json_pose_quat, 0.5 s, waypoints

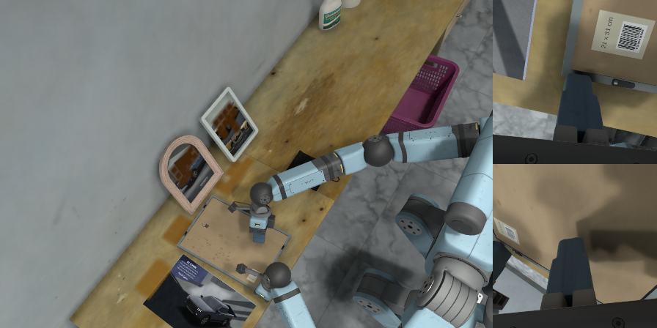R 616 298 34, -19 49 -85, 31 -79 -53, 0. L 511 433 23, 27 11 -96, 5 -99 -10, 0. Camera 163 796 1597, 36 -39 -85, -83 -56 -9
{"right": {"position": [0.616, 0.298, 0.034], "rotation": [0.270, -0.944, -0.181, 0.051], "gripper": 0.000}, "left": {"position": [0.511, 0.433, 0.023], "rotation": [0.052, -0.989, -0.016, -0.140], "gripper": 0.000}}

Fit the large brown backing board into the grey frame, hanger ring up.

{"right": {"position": [0.599, 0.279, 0.067], "rotation": [0.270, -0.944, -0.181, 0.052], "gripper": 0.040}, "left": {"position": [0.511, 0.433, 0.046], "rotation": [0.053, -0.989, -0.011, -0.137], "gripper": 0.019}}
